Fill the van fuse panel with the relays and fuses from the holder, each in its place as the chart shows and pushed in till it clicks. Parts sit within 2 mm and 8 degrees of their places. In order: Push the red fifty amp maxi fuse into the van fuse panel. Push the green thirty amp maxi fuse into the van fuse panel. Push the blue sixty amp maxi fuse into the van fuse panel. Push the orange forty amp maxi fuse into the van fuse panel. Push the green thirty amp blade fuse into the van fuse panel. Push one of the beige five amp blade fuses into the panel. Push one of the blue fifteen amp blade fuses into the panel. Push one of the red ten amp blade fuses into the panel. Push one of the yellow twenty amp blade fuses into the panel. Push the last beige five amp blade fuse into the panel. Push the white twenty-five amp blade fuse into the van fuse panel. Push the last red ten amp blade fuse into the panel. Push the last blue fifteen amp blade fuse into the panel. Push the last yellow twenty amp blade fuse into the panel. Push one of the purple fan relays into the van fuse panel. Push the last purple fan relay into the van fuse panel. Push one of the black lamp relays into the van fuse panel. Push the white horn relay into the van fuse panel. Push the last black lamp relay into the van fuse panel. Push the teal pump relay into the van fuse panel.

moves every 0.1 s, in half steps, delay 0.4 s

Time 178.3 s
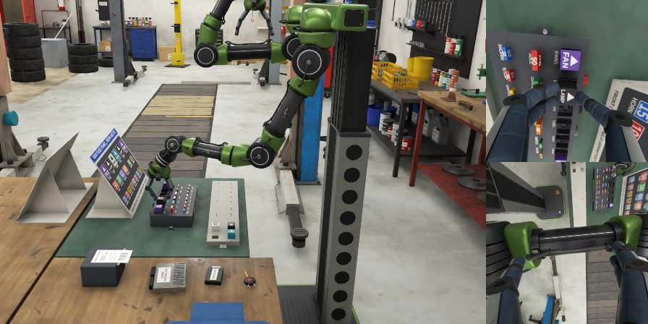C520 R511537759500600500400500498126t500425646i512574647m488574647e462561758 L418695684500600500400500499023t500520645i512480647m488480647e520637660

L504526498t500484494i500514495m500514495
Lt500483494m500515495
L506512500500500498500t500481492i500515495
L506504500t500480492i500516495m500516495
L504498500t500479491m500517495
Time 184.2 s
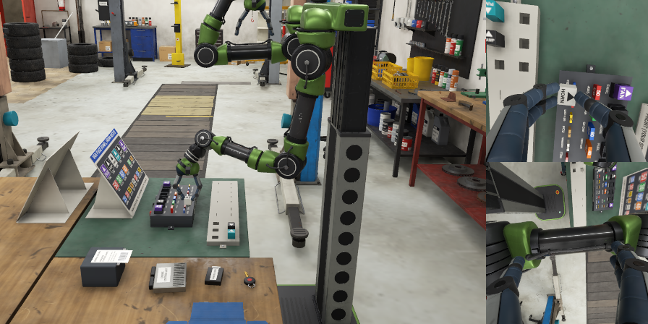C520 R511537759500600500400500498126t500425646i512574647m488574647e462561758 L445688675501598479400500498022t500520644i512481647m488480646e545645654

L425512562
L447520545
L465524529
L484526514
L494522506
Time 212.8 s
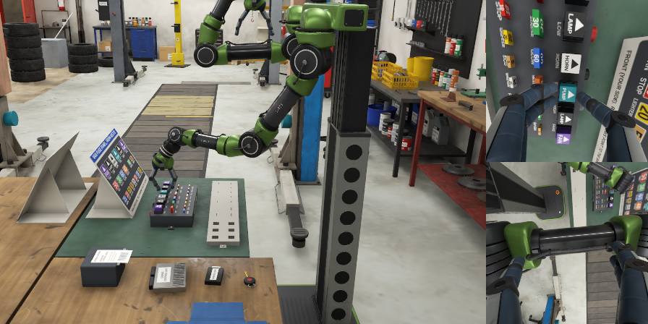C520 R511537759500600500400500498126t500425646i512574647m488574647e462561758 L418693708500600495400500498030t500523645i512477646m488477646e513631672

L571474384500490498500
L571478382500490498500
L573482384500490500500
L573484384498490500500
L573488384498490500500
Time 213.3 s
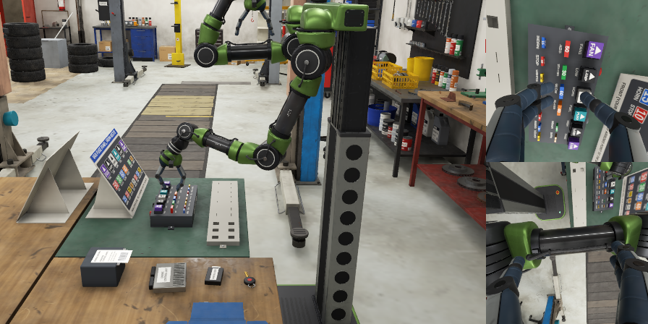C520 R511537759500600500400500498126t500425646i512574647m488574647e462561758 L430684688500600495400499493039t500529645i512473646m488472646e526639662

L569490385498490498500
L562494397
L554498413500494498500
L543500433500494500500
L533502449
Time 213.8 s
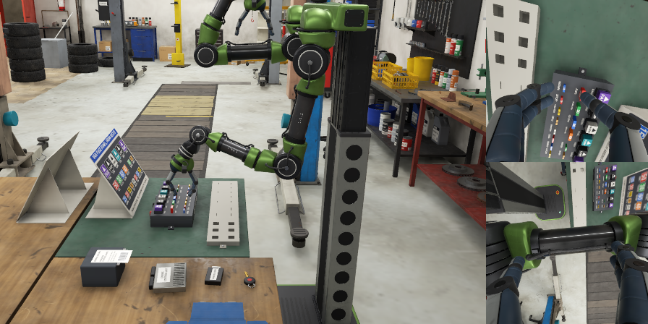C520 R511537759500600500400500498126t500425646i512574647m488574647e462561758 L444680664500600495401499486039t500529645i512473646m488472646e543644653

L523506464
L517508476498498500500
L510508486
hold
hold
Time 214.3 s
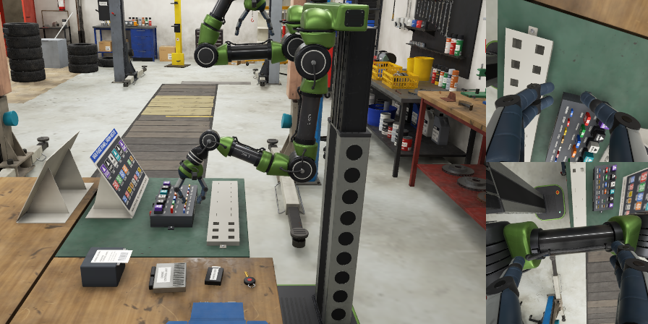C520 R511537759500600500400500498126t500425646i512574647m488574647e462561758 L454680648501600495402500481039t500529645i512473646m488472646e554646650

hold
hold
hold
hold
L502498502
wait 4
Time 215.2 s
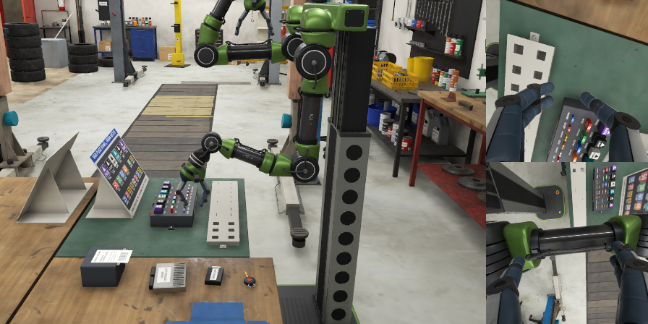C520 R511537759500600500400500498126t500425646i512574647m488574647e462561758 L455682646501600495402500481039t500529645i512473646m488472646e557646649

hold
hold
hold
hold
hold
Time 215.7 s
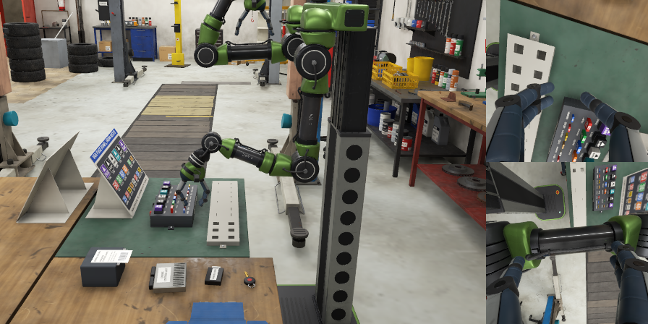C520 R511537759500600500400500498126t500425646i512574647m488574647e462561758 L455682646501600495402500481039t500529645i512473646m488472646e556646649

hold
hold
hold
hold
hold
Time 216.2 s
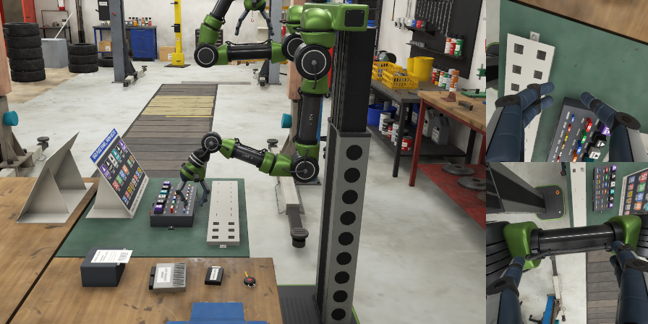C520 R511537759500600500400500498126t500425646i512574647m488574647e462561758 L455682646501600495402500481039t500529645i512473646m488472646e556646649

done
